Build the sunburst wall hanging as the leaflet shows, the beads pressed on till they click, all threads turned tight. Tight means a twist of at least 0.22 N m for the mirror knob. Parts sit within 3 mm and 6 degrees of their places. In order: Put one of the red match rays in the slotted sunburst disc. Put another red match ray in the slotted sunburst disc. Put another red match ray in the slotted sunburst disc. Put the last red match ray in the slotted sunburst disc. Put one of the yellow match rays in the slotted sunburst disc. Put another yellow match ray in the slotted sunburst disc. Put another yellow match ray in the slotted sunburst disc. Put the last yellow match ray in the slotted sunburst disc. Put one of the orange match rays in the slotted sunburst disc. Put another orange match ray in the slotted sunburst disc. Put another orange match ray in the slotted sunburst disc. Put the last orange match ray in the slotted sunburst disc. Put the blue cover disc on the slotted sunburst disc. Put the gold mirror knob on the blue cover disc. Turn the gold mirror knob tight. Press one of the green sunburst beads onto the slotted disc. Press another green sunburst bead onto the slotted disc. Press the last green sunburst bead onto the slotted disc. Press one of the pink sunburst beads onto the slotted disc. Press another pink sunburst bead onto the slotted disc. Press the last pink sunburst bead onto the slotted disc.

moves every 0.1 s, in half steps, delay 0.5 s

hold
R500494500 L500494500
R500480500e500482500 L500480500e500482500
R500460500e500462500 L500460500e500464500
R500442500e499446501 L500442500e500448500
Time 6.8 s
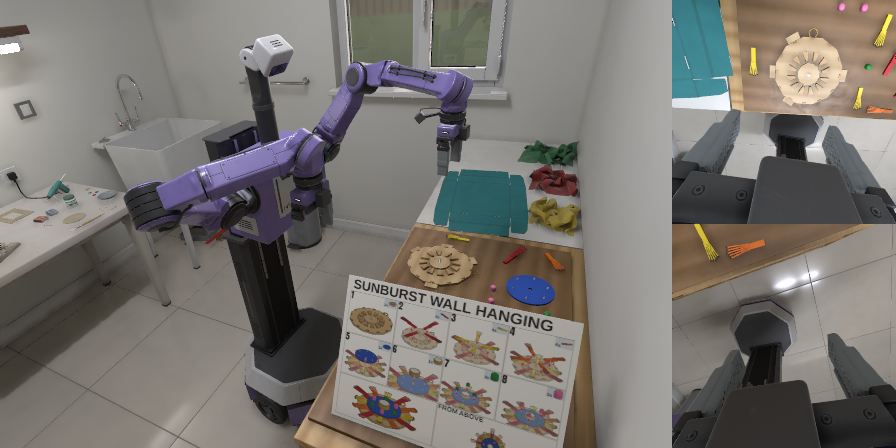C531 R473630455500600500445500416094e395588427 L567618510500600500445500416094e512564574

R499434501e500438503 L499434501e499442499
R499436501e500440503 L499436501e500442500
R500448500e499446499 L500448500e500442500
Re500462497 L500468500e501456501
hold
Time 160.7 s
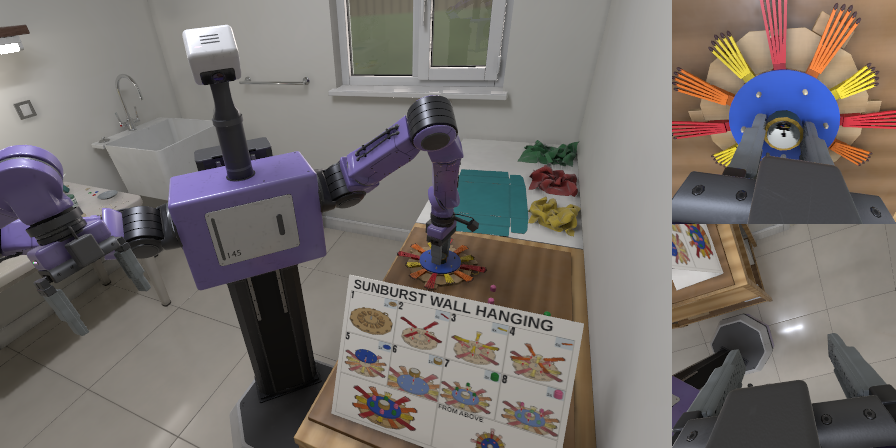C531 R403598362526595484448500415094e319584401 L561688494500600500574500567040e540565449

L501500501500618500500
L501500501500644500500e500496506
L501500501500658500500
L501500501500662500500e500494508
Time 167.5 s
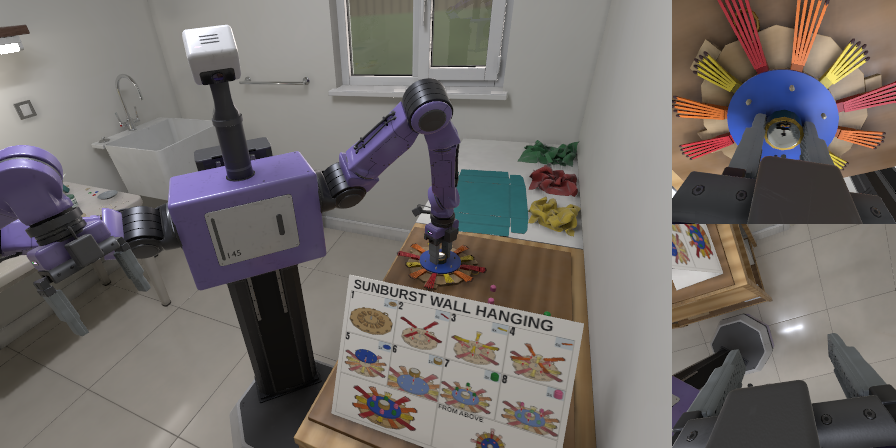C531 R403599362526595484448500415094e319584401 L561688495500600500417500444041e540559460

hold
hold
L500500500
hold
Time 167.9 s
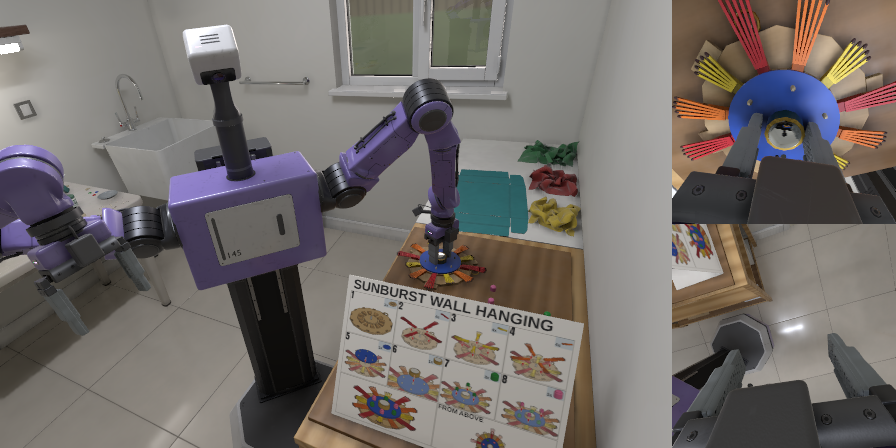C531 R403598362526595484448500415094e319584401 L561688495500600500417500445048e540559460

hold
L500484500
L501468499e476490473
L507460490e468488462
L517462477500500500480e468492456
L537472455e473502450
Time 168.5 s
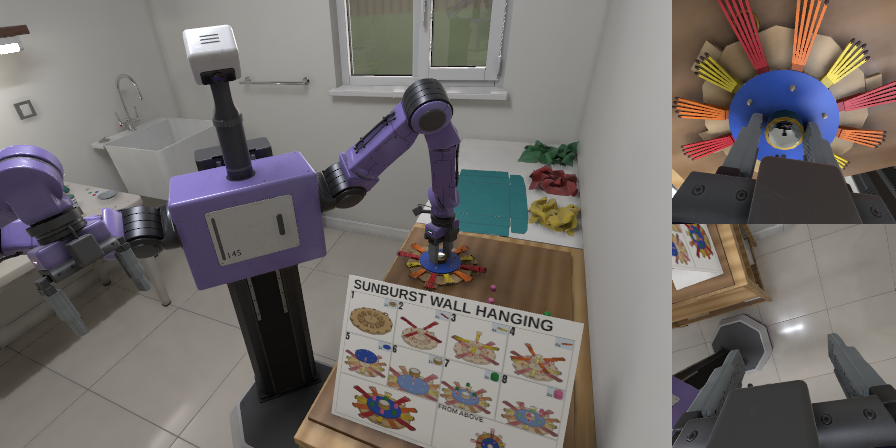C531 R403598362526595484448500415094e319584401 L561688495500600500417500445048e540559460

L561482434e481512446
L587490409e488524436
L607496386e493536433
L617500371e499544434
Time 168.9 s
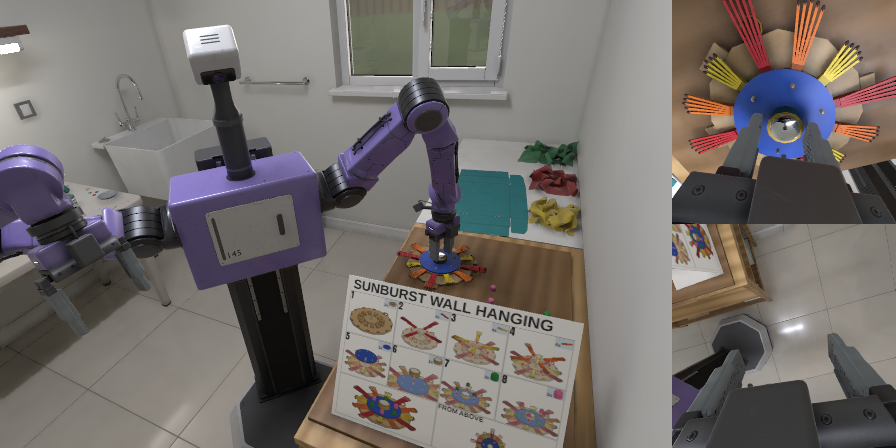C531 R403598362526595484448500415094e319584401 L561683494500600500417500445047e537558457

L622500362e505552439
L624500361e510556448
L625500359e519562456
L627508361499498499500e530570465
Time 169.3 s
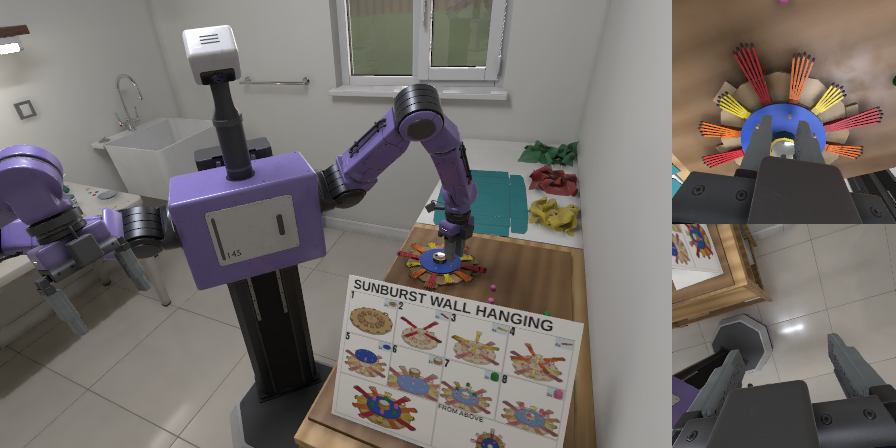C531 R403598362526595484448500415094e319584401 L571680484500600500417500445028e534559449

L624516364e538578473
L612526378e544584482
L597530396e542580492
L573528423e537568497
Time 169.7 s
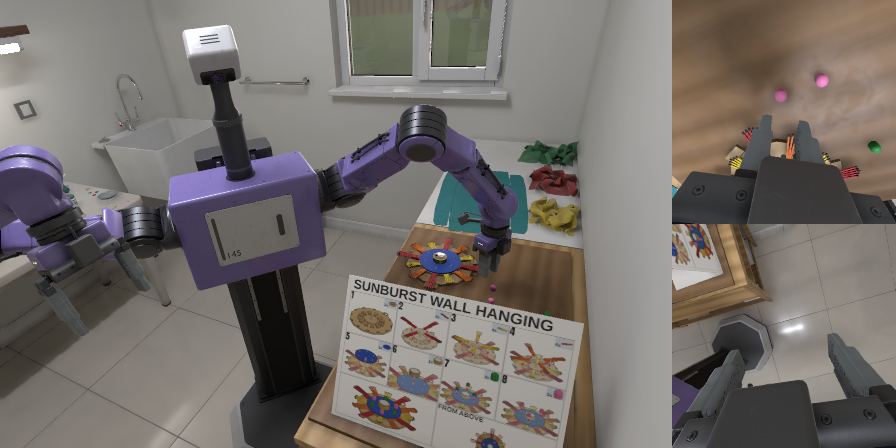C531 R403599362527595484448500415094e319584401 L589680463500600501417500445028e534566439

L550522448
L530514470
hold
hold
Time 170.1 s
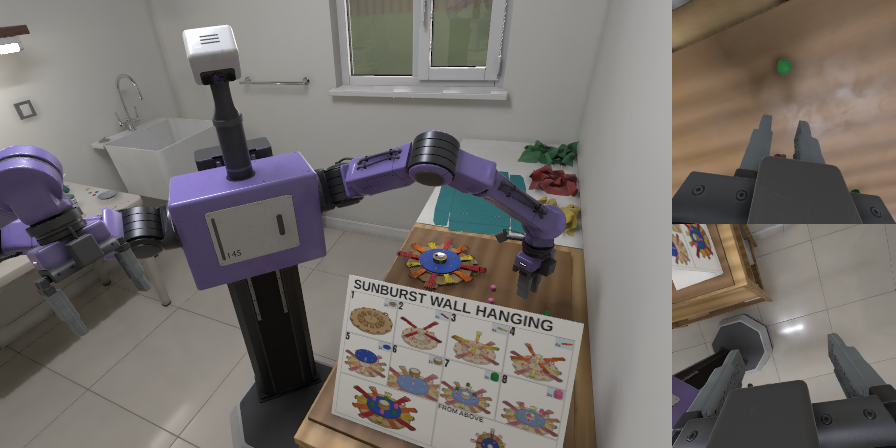C531 R403599362526595484448500415094e319584401 L609683441499600501417500444028e540581433

hold
hold
hold
L500512500
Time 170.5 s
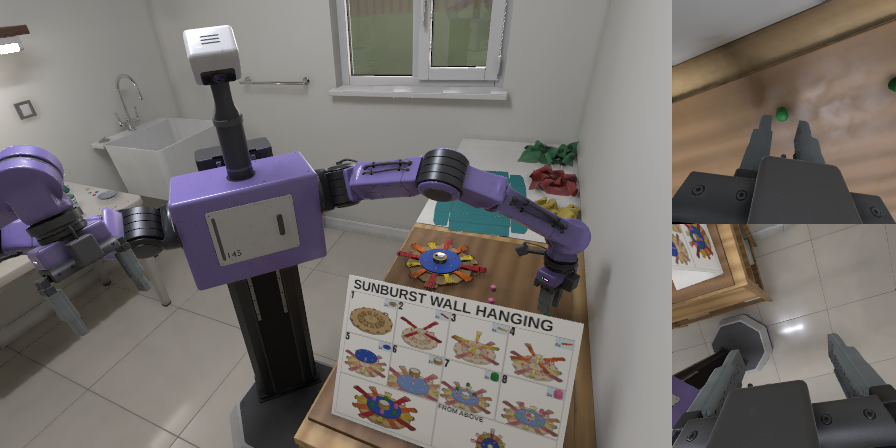C531 R403598362526595484448500415094e319584401 L615686434500600501417500444028e543587433

L500524500
L500534500
L501536501
L500528503
L500518500500500500472
hold
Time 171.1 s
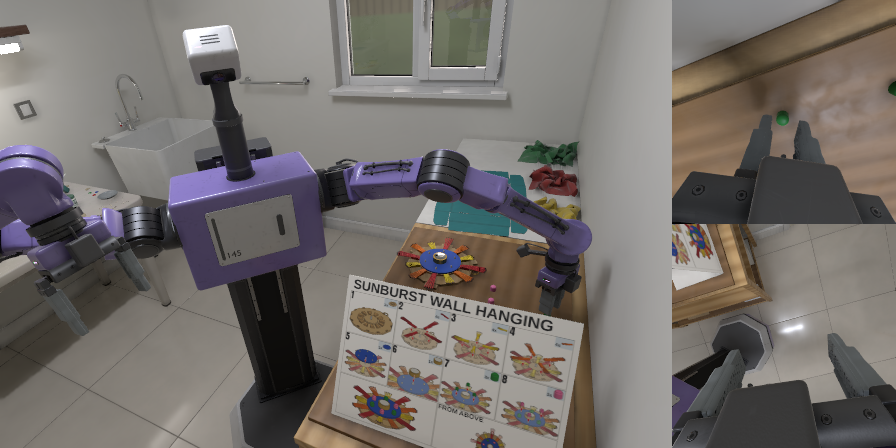C531 R403598362526595484448500415094e319584401 L616687434500600500417500444028e544588433

hold
hold
hold
hold
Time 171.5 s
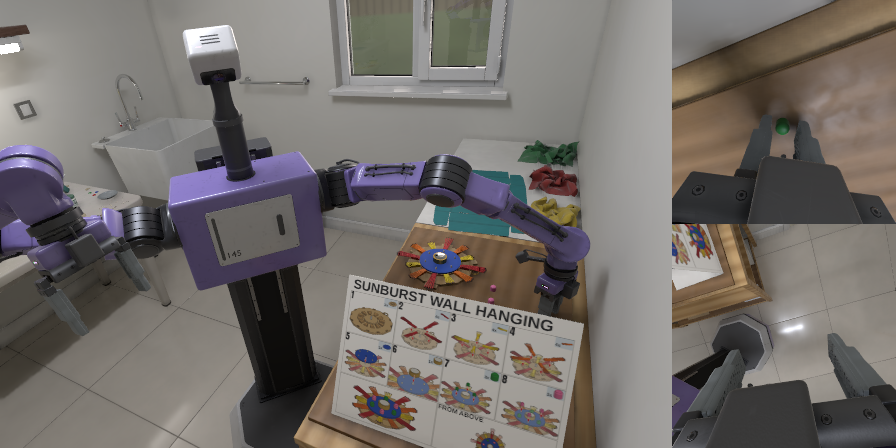C531 R403598362526595484448500415094e319584401 L616692434500600500417500444028e545591433

L500488500
L500472503
L493448510500496500500
L483432523500490500500e476448498
L467436544500478500500e470440498
L452452568500468500500e469440500
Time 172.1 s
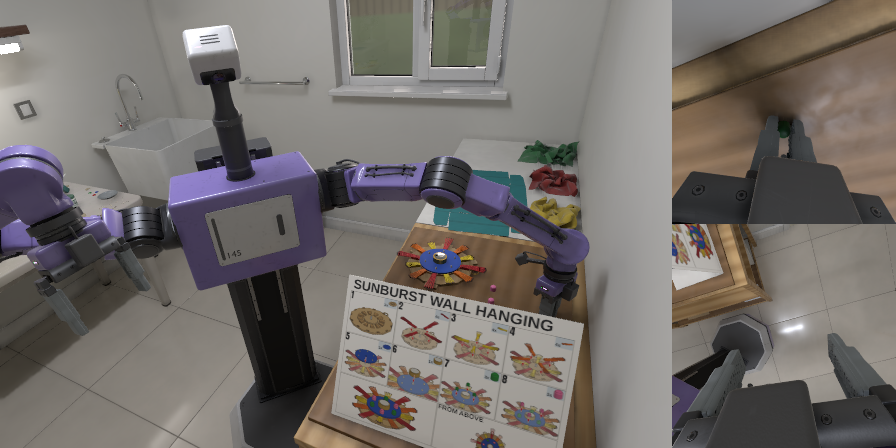C531 R403598362526595484448500415094e319584401 L616693434500600500417500444015e545592433

L433472594500454500500e467440504
L417484615500444500500e470442510
L406492632500436500500e474446514
L400496638500432503500e480452520
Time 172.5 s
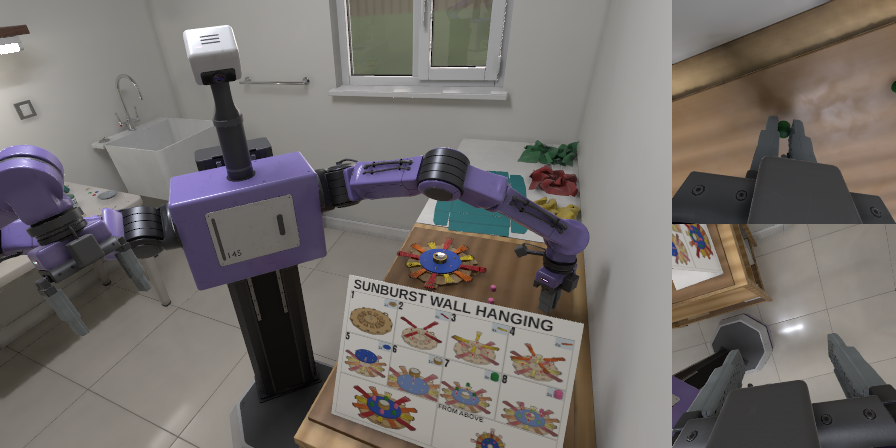C531 R403598362526595484448500415094e319584401 L614684436500600500419500441015e542584433

L397500641500432503500e489458525
L397500638501432501500e496464530
L397502638501432501500e501466535
L400502635501434501500e508472540
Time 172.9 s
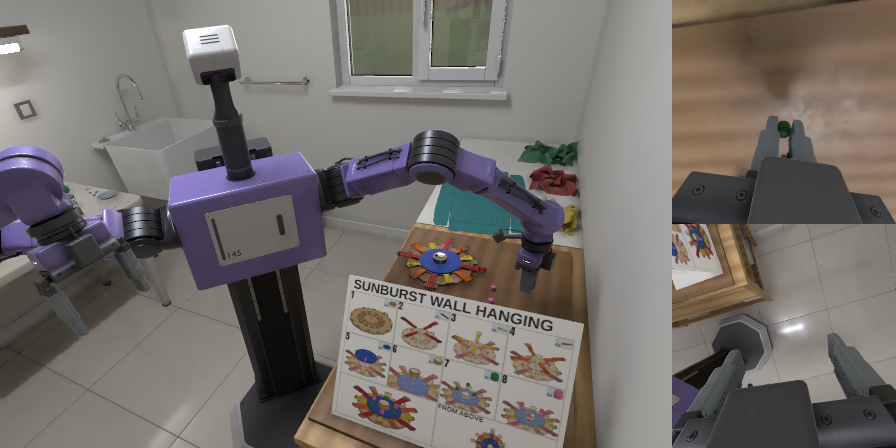C531 R403599362526595484448500415094e319584401 L603680452501600500438500422015e538575434

L409504624501440501500e515480541
L422506606500448500500e518488538
L442510577500460500500
L460512553500474500500
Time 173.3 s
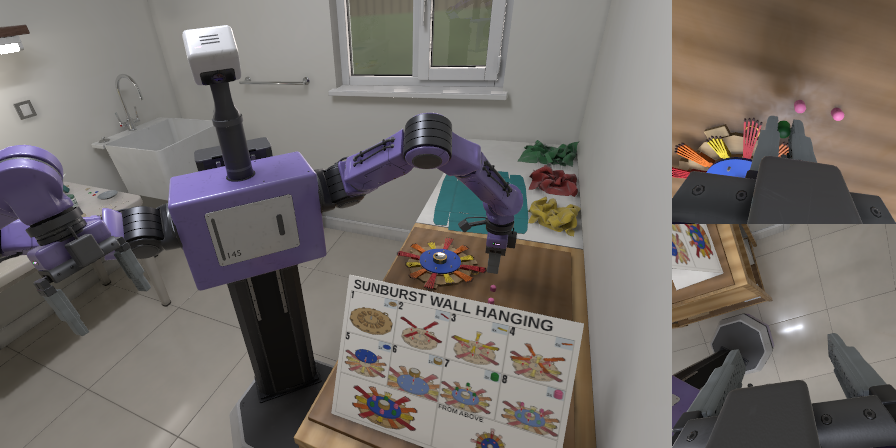C531 R403598362526595484448500415094e319584401 L588680474501600500470500405015e536569439

L477510531501484501500
hold
hold
hold
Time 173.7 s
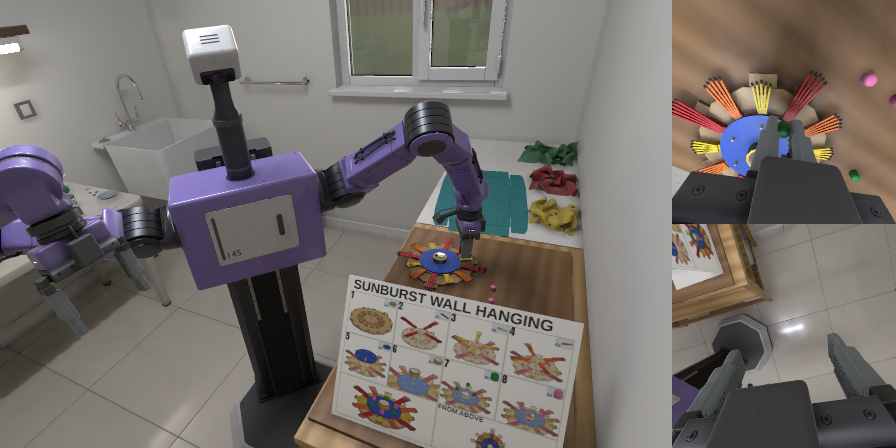C531 R403598362526595484448500415094e319584401 L575681491501600499499499400015e539566445

hold
hold
L503510500
L503520500
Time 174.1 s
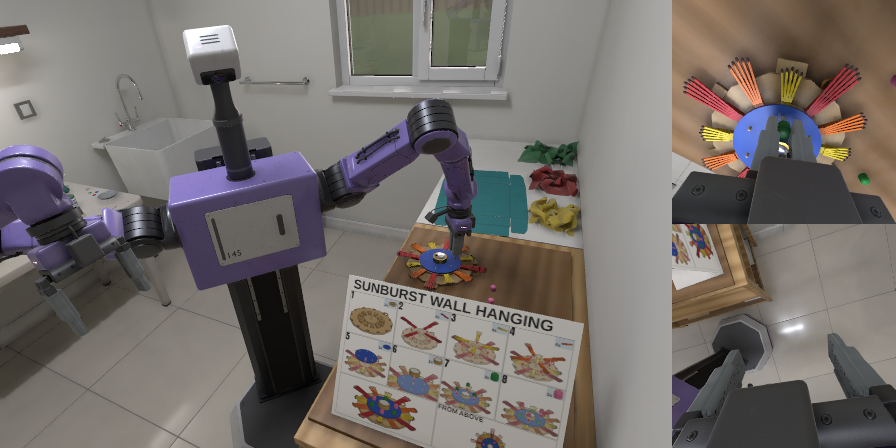C531 R403598362526595484448500415094e319584401 L572682495500600500506500400015e540566447

L503526500
L501524501
L500518500
L500512500
L500512500
L500512500
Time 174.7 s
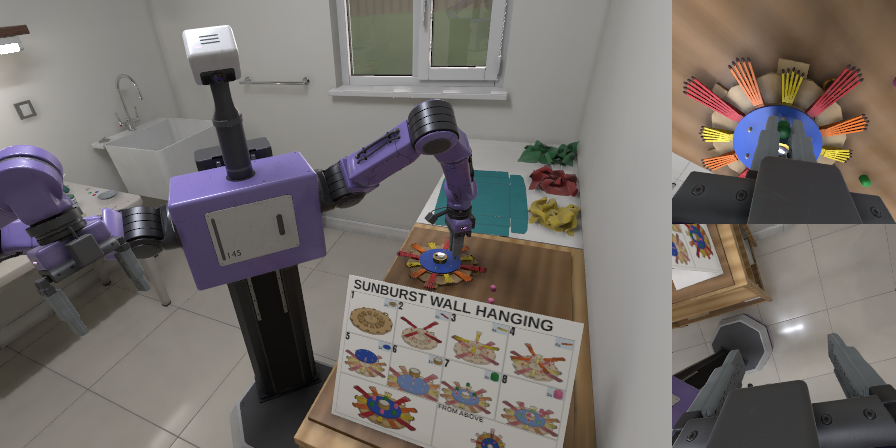C531 R403598362526595484448500415094e319584401 L572683495500600500506500400015e541567447

L501514499
L501518499
hold
hold
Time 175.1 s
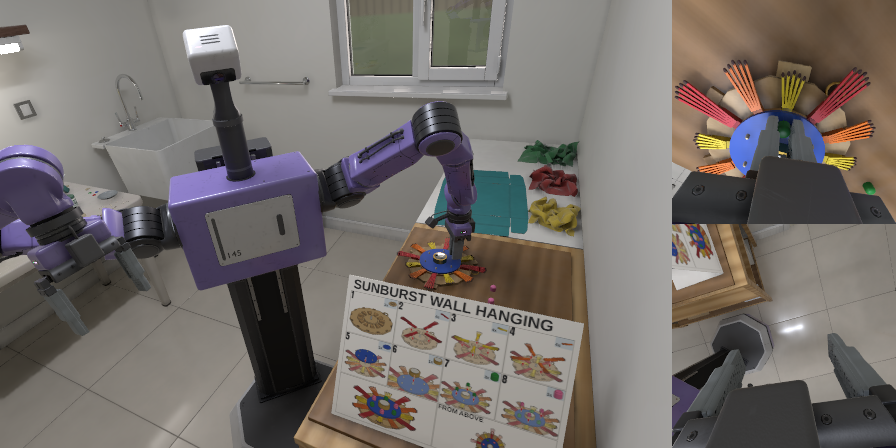C531 R403598362526595484448500415094e319584401 L572687495500600500506500400015e543568449

L500510500
L500506500499500501510
L500502500499500501508
L501498501
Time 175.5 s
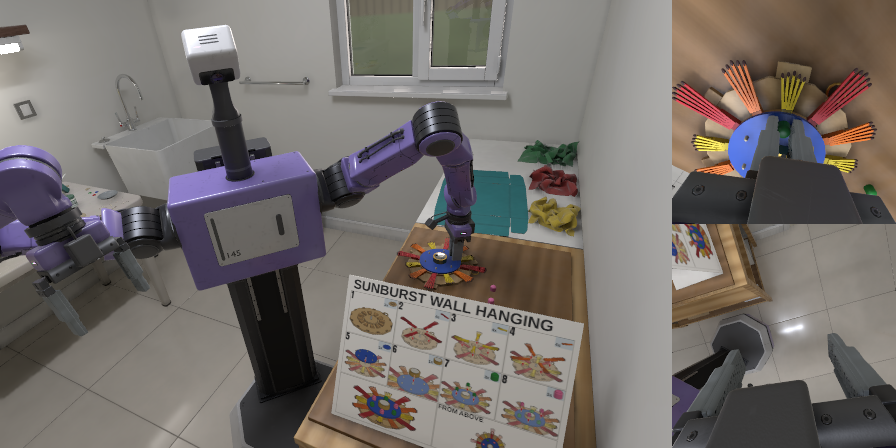C531 R402599362527595484448500415094e319584401 L573687495500600500506500400015e544569449

L500492500
hold
hold
hold
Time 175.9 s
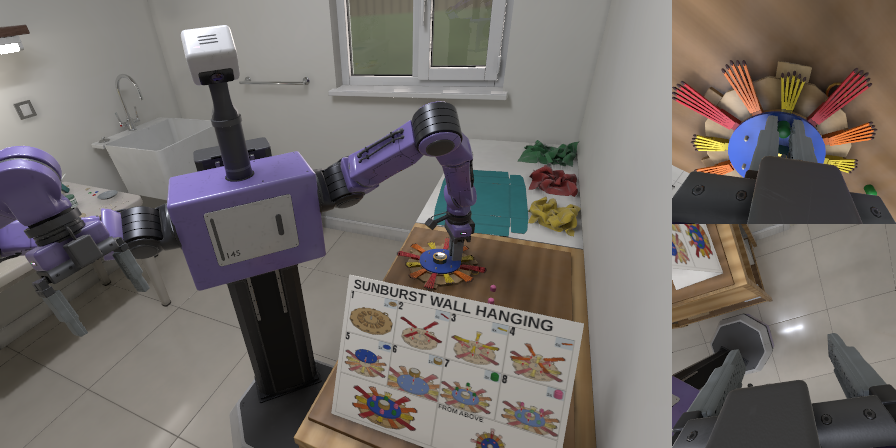C531 R403599362527595484448500415094e319584401 L572688495500600500506500400025e544569450

hold
hold
hold
L500484500
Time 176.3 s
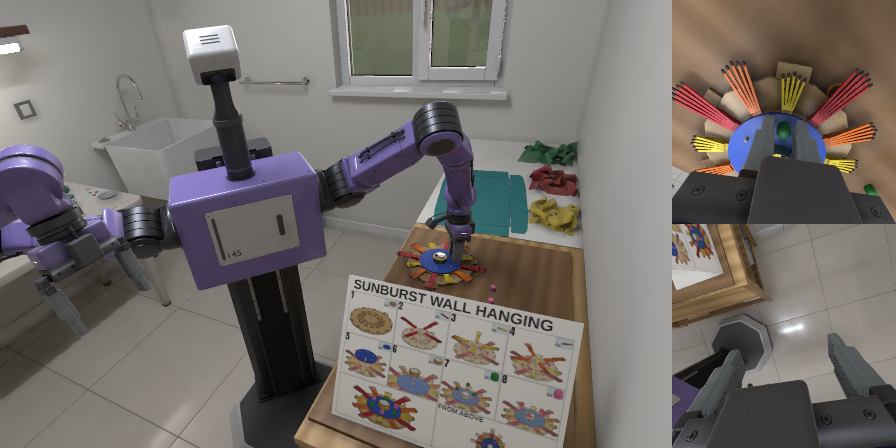C531 R402598362527595484448500415094e319584401 L572687495500600500506500400023e544568450

L501472499500502500500
L503462489500506500500
L507462473500514500505e466484469
L514470444500528500500e462488459
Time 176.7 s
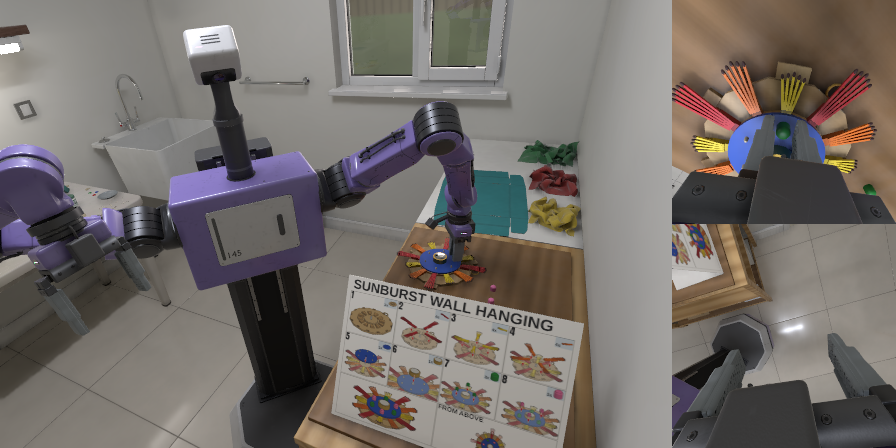C531 R403598362526595484448500415094e319584401 L573687495500600500506500400023e544568450

L523480415500542500500e458494452
L535490381500558500500e454498445
L543496353500572500500e451504442
L548500335500582500500e451508442
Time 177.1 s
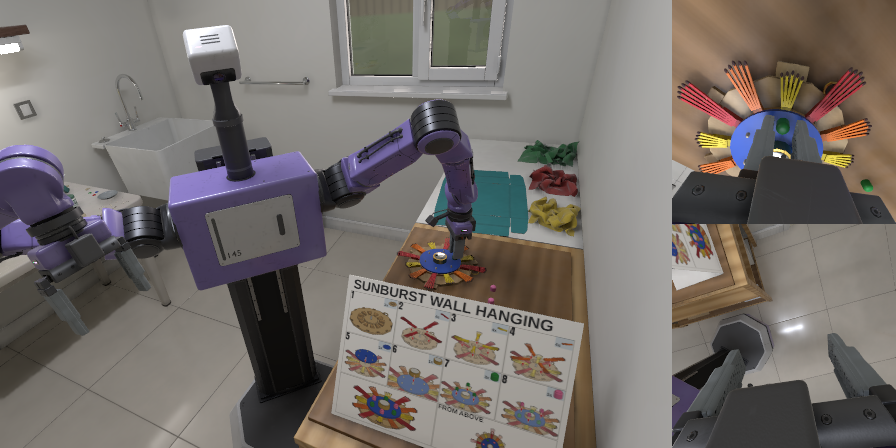C531 R403598362526595484448500415094e319584401 L573684495500600500505500400023e540566447

L549500328500586500500e456514445
L551500324500586500500e464520449
L551500324500586500500e472526455
L551500321500586500500e480530460
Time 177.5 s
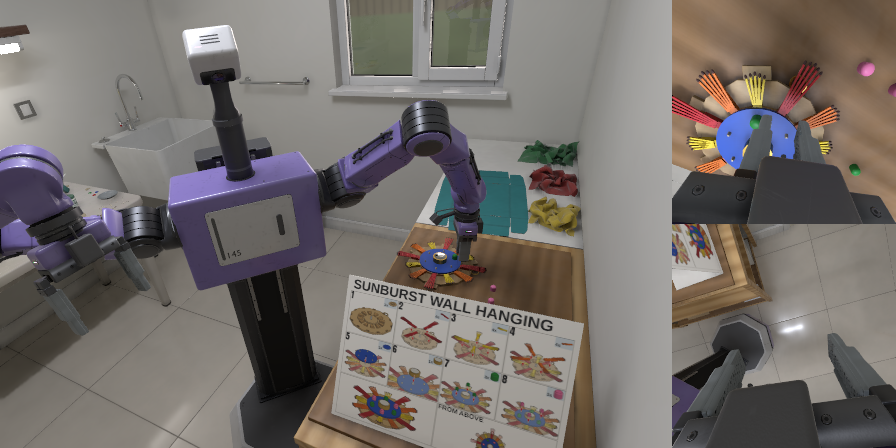C531 R403598362526595484448500415094e319584401 L577680482500600500482500402028e533566439

L549502322500588500500e489536463
L551508324497588500500e502546467
L551516326497586500500e513556470
L545524343497578500500e520562475
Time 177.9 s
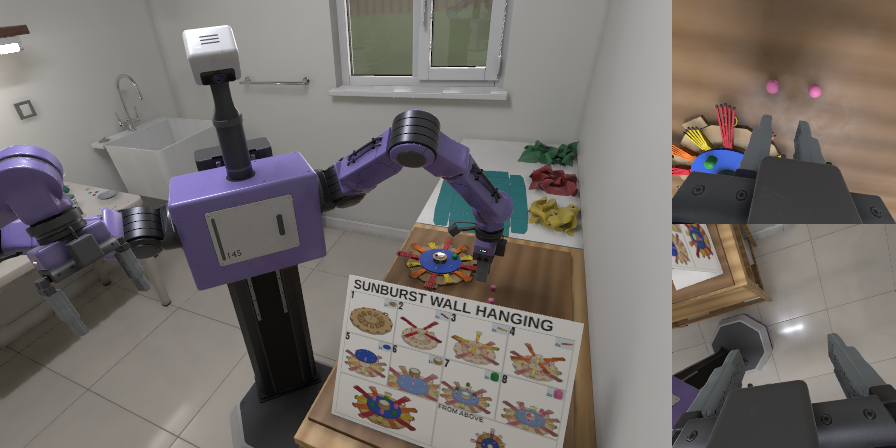C531 R403598362526595484448500415094e319584401 L583680459500600500446500416028e528567433

L539530366499566499500
L529530401499548499500
L520524432499532499500
L512514463499518499500
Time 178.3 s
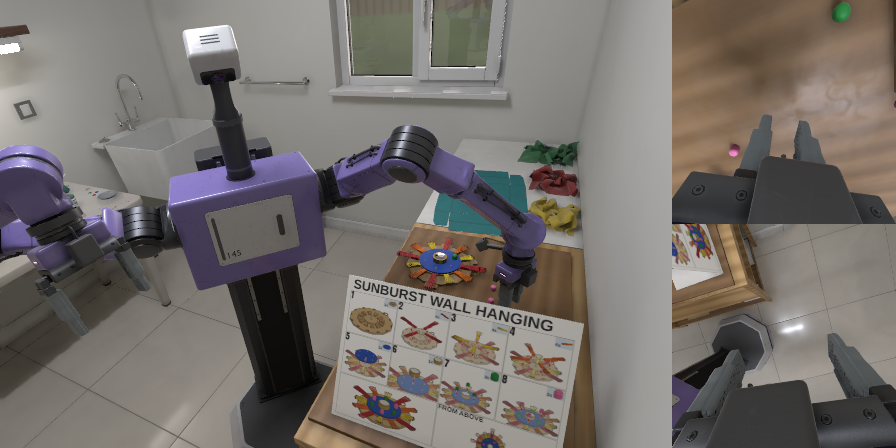C531 R403598362526595484448500415094e319584401 L592681428500600501411500454028e526575425

hold
hold
hold
L503500500
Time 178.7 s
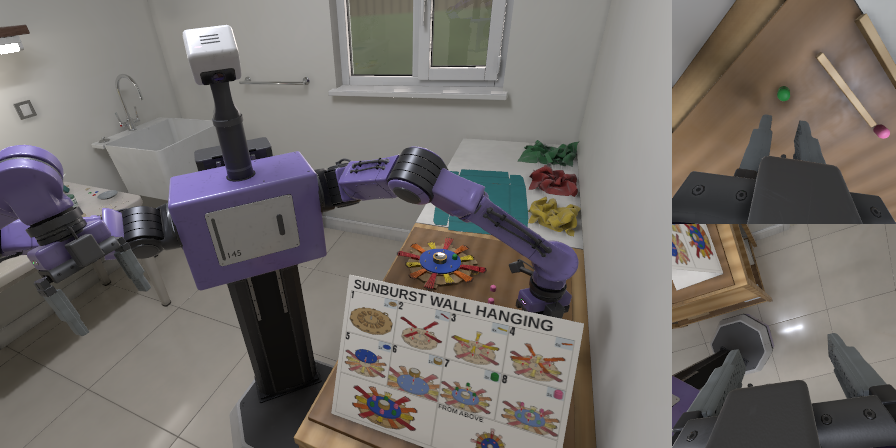C531 R403599362526595484448500415094e319584401 L597685408500600501401500487028e529584422

hold
hold
L503512500
L503524500
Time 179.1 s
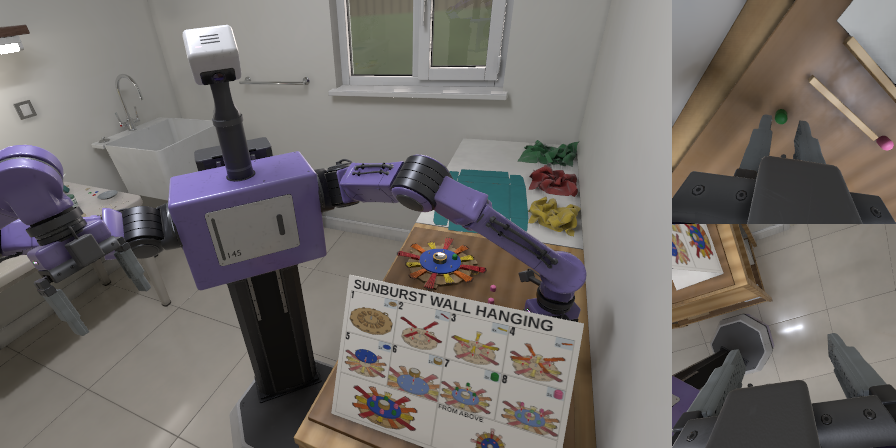C531 R403598362526595484448500415094e319584401 L598686404500600500400500493028e530585422

L503536500
L501536499
L500530500
L500516500500500500472
L500508500
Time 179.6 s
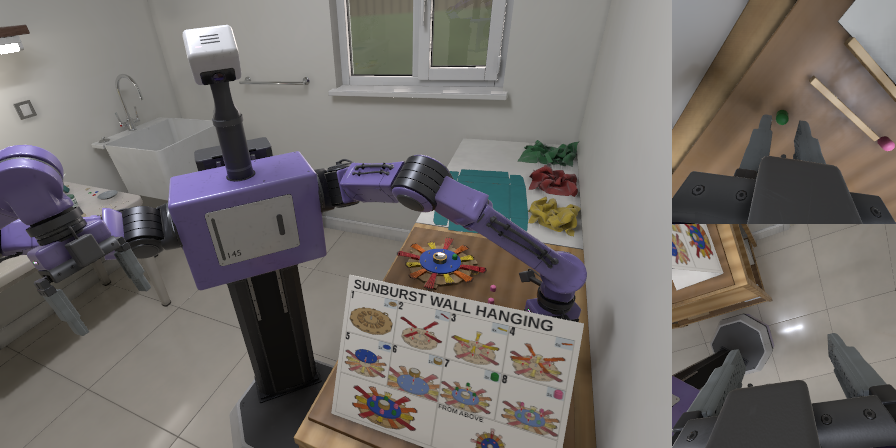C531 R403598362526595484448500415094e319584401 L598687404500600500400500493028e531586422

hold
hold
hold
hold
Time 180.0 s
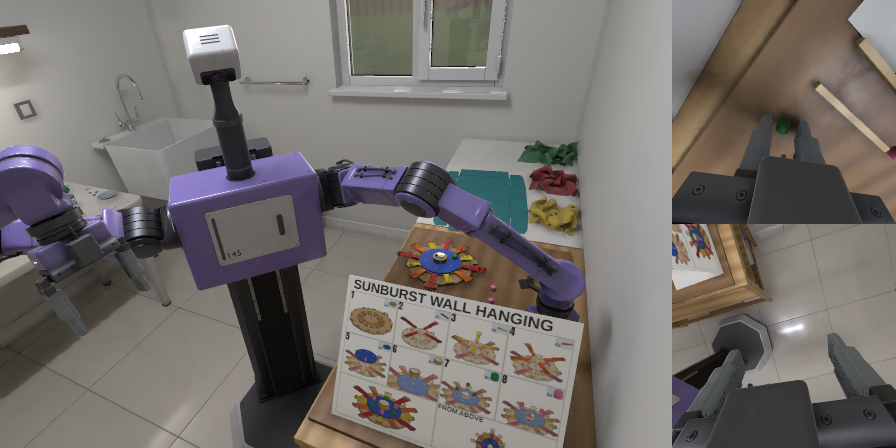C531 R403598362526595484448500415094e319584401 L599692404500600500400500493025e532589422

L500490500
L499474501
L491448506e482464501
L479432515e469446503
L457436528e456436501
L436452543e448430504
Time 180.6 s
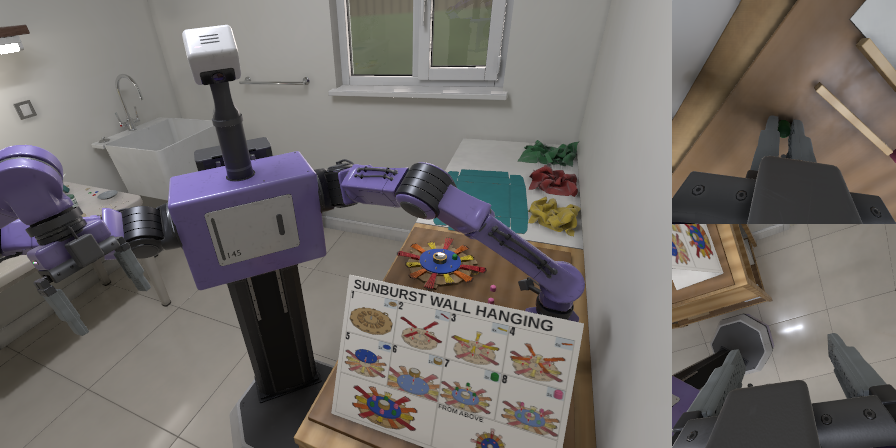C531 R403598362526595484448500415094e319584401 L599692404501600500400501493015e532589422

L411470560501502501500e438426505
L389484576e431424509
L375492587e428426515
L368496591e428428521
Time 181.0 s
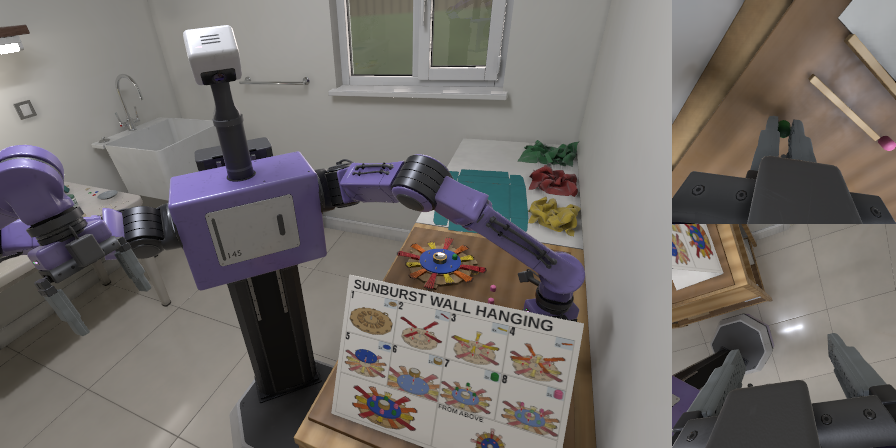C531 R403599362526595484448500415094e319584401 L597685405501600500400501493015e530585422

L366498593e433434526
L368500591e438438531
L381500581500502503500e447446532
L398500570
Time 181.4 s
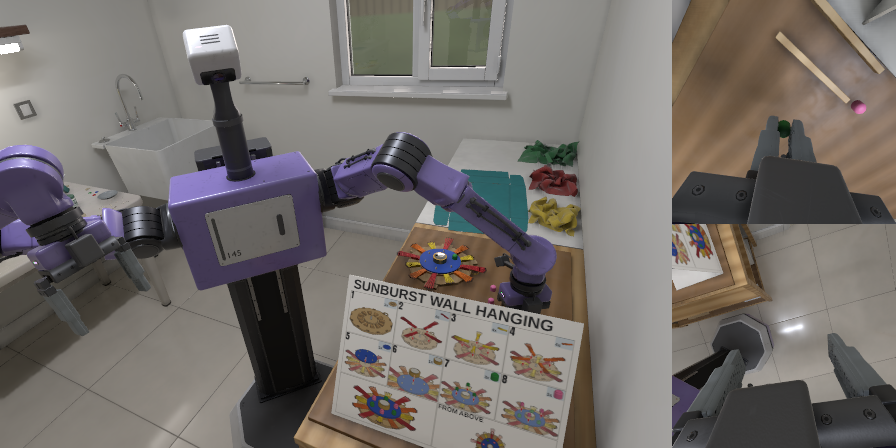C531 R403598362526595484448500415094e319584401 L582680416501600500400501494015e518571424

L423500553
L446502536
L470502521
hold
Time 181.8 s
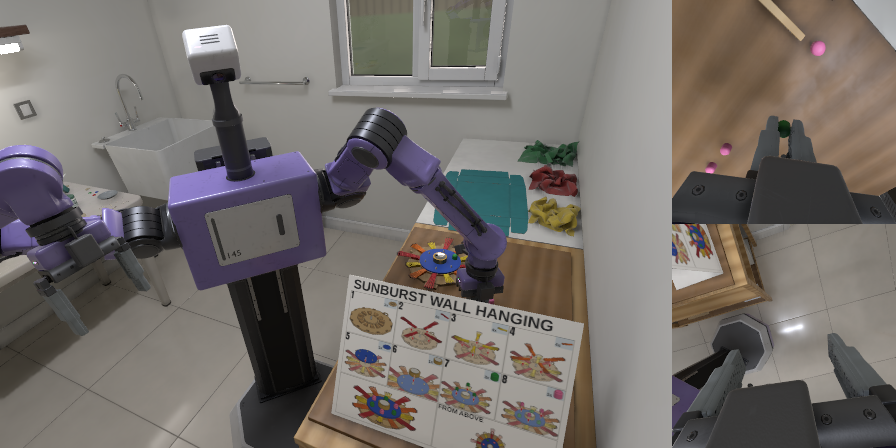C531 R403599362526595484448500415094e319584401 L562680430501600500400501494015e508561428

hold
hold
hold
B500500503
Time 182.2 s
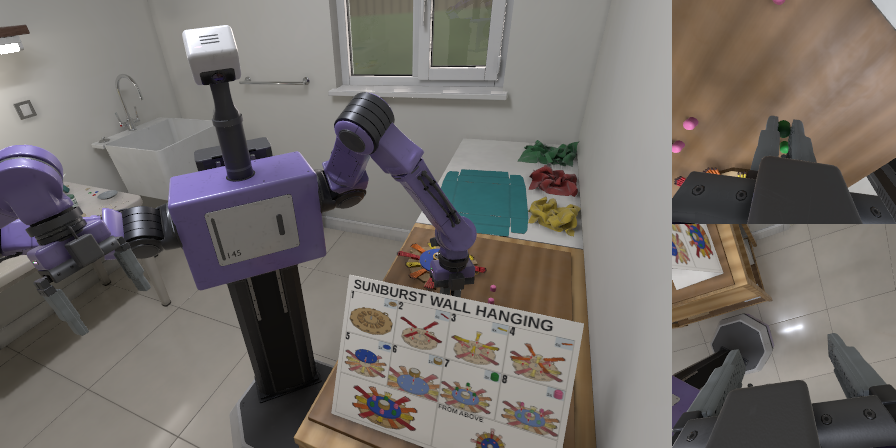C531 R403598362526595484448500415094e319584401 L552680437500600500400500494015e505556432

B500500513
B500500529
R503500500 L501500501 B500500545
B500500557
R506500500 L503500503 B500500566
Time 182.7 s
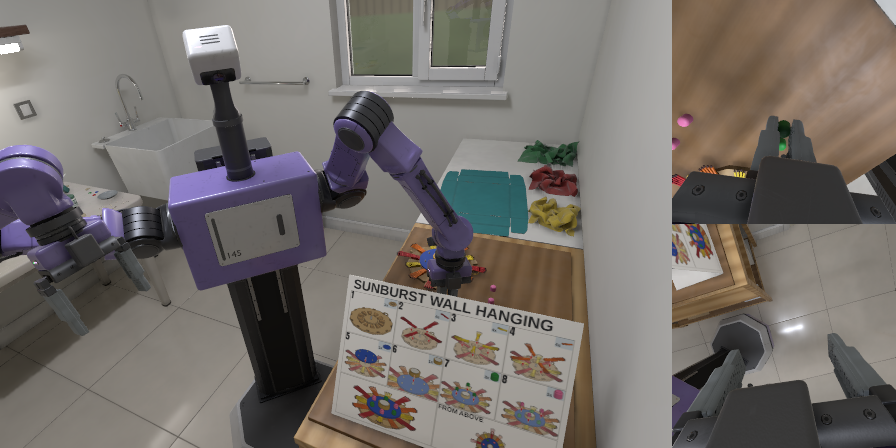C531 R403598362526595484448500414094e320584401 L551680437500600500400500494015e505556432

L501500504 B500500573
R501500501 B500500577
B500500577
B500500573
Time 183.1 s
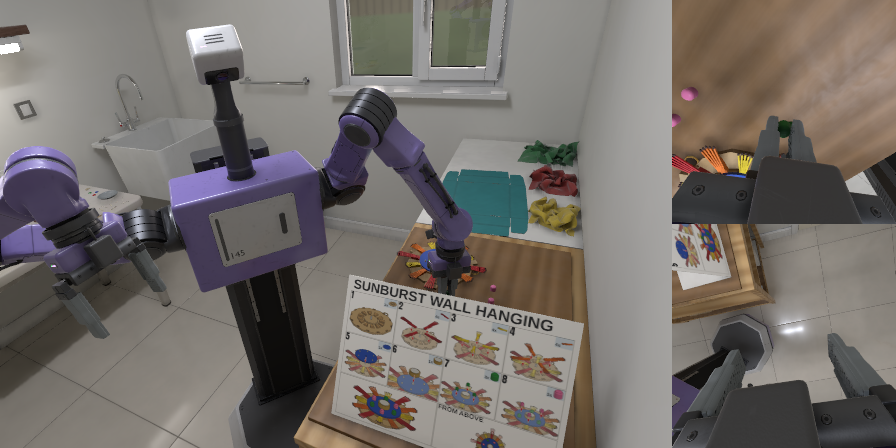C531 R416599360528595487458500409094e329584389 L555680451500600500401500483015e509556441

B500500566
B500500557
B500500545
L499500499 B500500531
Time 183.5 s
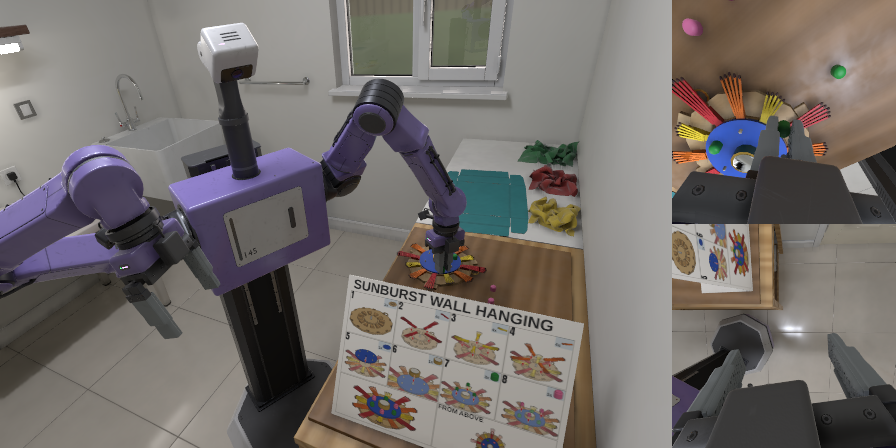C531 R438599359530595493476500403094e344584374 L557680476500600500406499465015e514556455

L500500497 B500500516
R496500499 L500500494
hold
hold
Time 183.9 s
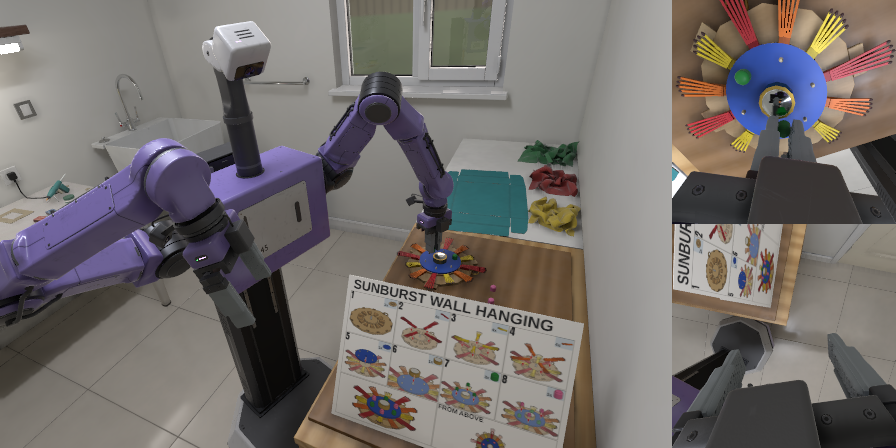C531 R459599363531595498494500400094e365584360 L555680500500600499414499449015e516556472

hold
hold
L503518500
L504532499
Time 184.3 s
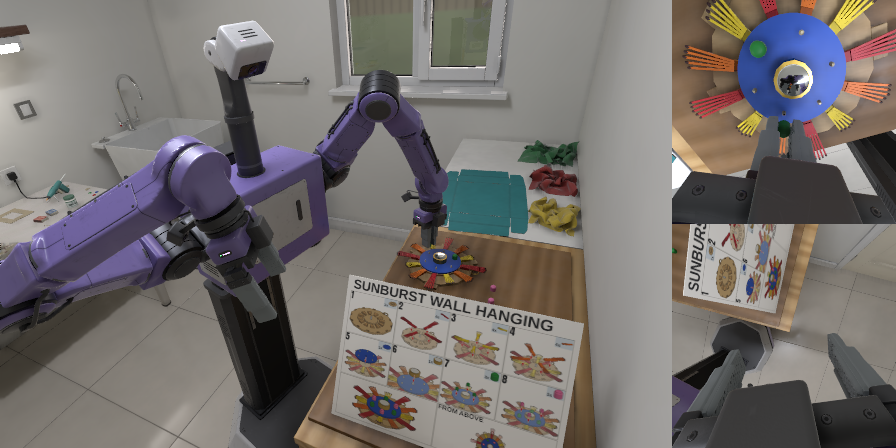C531 R464599365531595499498500400094e372584356 L554680505500600500417499445015e516556477

L504538499
L504530499
L503520500501500499500
L500514500
